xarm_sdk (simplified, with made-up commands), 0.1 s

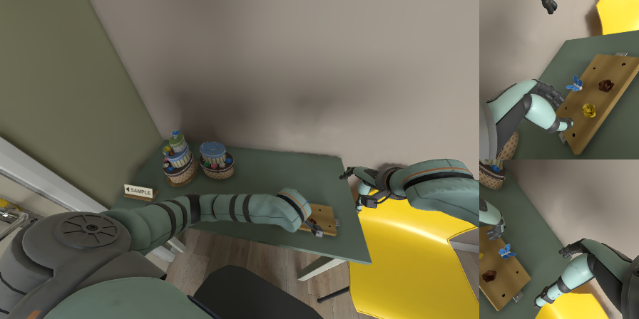R 471 -115 174, 1 0 -100, 90 43 1, 81, tips 13 -11 103, 18 88 105, 3 89 106. L 403 23 71, 1 1 -100, -100 -6 -1, 32, tips 13 -17 105, 20 -61 105, 5 -61 105. Base. Head 27 42. Camera 126 37 581, 59 34 -74, 45 -89 -5
right.set_servo_cartesian([471.3, -115.2, 173.6, 179.6, 0.3, 115.4])
right.set_gripper_position(850)
right.move_thumb(12.9, -10.6, 103.2)
right.move_index(17.7, 87.8, 104.7)
right.move_middle(3.3, 89.2, 105.6)
left.set_servo_cartesian([402.7, 23.3, 71.1, -179.6, 0.6, -86.7])
left.set_gripper_position(335)
left.move_thumb(12.6, -17.1, 104.7)
left.move_index(20.1, -61.5, 105.3)
left.move_middle(5.1, -61.5, 105.3)
base.move(0.0, 0.0, 0.0)
head.move(27.0, 41.6)

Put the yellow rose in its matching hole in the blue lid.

right.set_servo_cartesian([471.5, -115.5, 173.6, 179.6, 0.3, 115.5])
right.move_thumb(12.9, -10.6, 103.3)
right.move_index(17.7, 88.4, 104.7)
right.move_middle(3.3, 89.3, 105.6)
left.set_servo_cartesian([395.5, -3.3, 61.8, -180.0, 0.0, -87.0])
left.set_gripper_position(338)
left.move_thumb(12.5, -16.9, 104.7)
left.move_index(20.2, -61.4, 105.3)
left.move_middle(5.1, -61.5, 104.5)
base.move(0.0, -0.1, 0.0)
head.move(26.9, 41.7)
